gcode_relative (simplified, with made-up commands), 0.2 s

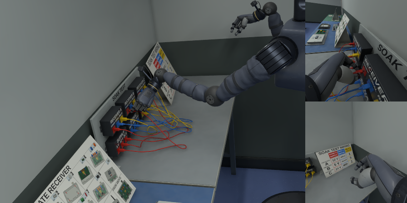R 534 -277 385, 41 52 -75, 89 -40 21, 13, tips 15 27 125, 15 67 125, 6 44 74, -10 40 66, -21 39 59. L 712 416 178, 59 31 -74, 47 -88 1, 1, tips 16 -35 124, 16 -57 126, 6 -45 62, -10 -43 56, -22 -42 50. Base. Camera -503 1432 953, 65 -62 -43, -73 -66 -15

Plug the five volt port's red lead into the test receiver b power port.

T1 G91 G1 X0.0 Y0.0 Z0.0 A0.0 B0.0 C0.0 S13.5
T2 G91 G1 X0.0 Y0.0 Z0.0 A0.0 B0.0 C0.0 S0.3
T2 M100 (thumb) 1.0 -5.7 -2.1
T2 M100 (index) 1.1 4.9 -2.9
